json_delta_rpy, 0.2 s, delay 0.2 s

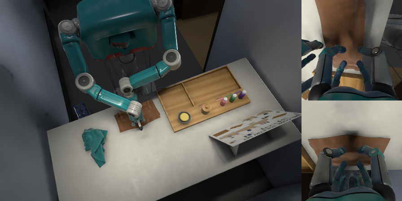R 501 -41 87, -13 -2 -99, -63 -77 10, 39, tips 0 -26 123, 26 0 123, 0 26 123, -26 0 123. L 406 -43 88, 13 3 -99, -63 -77 -11, 40, tips 0 27 123, 27 0 123, 0 -27 123, -27 0 123. Base. Camera 1022 -14 1355, -44 6 -90, 26 96 -6

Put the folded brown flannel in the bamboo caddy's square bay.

{"right": {"position": {"x": 2.7, "y": -2.5, "z": -15.4}, "grip": 0.32}, "left": {"position": {"x": -1.4, "y": -6.5, "z": -15.2}, "grip": 0.34}}
